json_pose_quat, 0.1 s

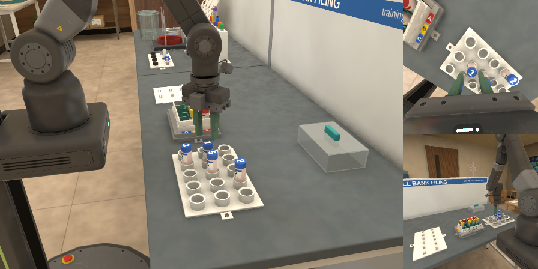R 427 -113 105, 0 1 -100, 71 -70 0, 35. Base. Camera 288 -889 502, 14 88 -46, 98 -18 -3
{"arm": {"position": [0.427, -0.113, 0.105], "rotation": [0.002, -0.922, -0.386, -0.002], "gripper": 0.035}, "base": [0.000, 0.000, 0.000]}

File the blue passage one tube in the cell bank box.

{"arm": {"position": [0.427, -0.117, 0.083], "rotation": [0.000, -0.922, -0.387, -0.001]}}
